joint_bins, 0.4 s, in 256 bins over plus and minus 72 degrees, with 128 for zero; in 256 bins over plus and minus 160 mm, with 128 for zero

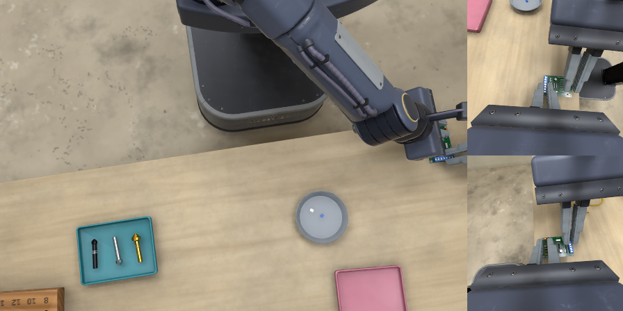R joints -29 53 4 85 33 32 95, 471 207 24, 1 71 -71, 100 -2 0, 9. L joints 5 36 -12 82 23 68 65, 523 220 22, 0 -56 -83, -100 1 0, 7. Torso joints 422. Camera 592 -191 777, -17 3 -99, 15 99 1

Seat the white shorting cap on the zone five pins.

122 123 120 127 124 133 138 23 128 128 128 128 128 128 128 0 128
